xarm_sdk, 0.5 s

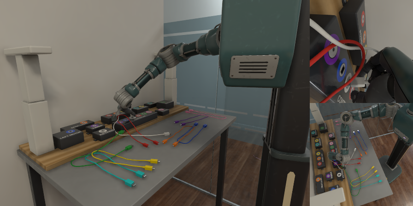R 578 -331 86, -27 -72 -64, 92 -40 5, 16, tips 14 26 124, 15 69 126, 7 43 73, -10 41 63, -21 39 57. Base. Camera 114 625 402, 31 -92 -23, -95 -31 -1
arm.set_servo_cartesian([577.9, -331.0, 85.6, 175.1, 50.0, 62.8])
arm.set_gripper_position(139)
arm.move_thumb(14.3, 25.6, 124.5)
arm.move_index(15.2, 69.3, 125.9)
arm.move_middle(6.6, 43.3, 73.3)
arm.move_ring(-9.9, 41.3, 62.8)
arm.move_little(-21.4, 38.7, 57.4)
base.move(0.0, 0.0, 0.0)

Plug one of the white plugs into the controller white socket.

arm.set_servo_cartesian([582.7, -337.3, 90.2, 179.1, 50.1, 69.4])
arm.set_gripper_position(146)
arm.move_thumb(15.0, 24.7, 124.4)
arm.move_index(15.0, 69.4, 125.7)
arm.move_middle(6.5, 43.6, 74.1)
arm.move_ring(-9.9, 40.3, 65.6)
arm.move_little(-21.1, 38.8, 59.1)
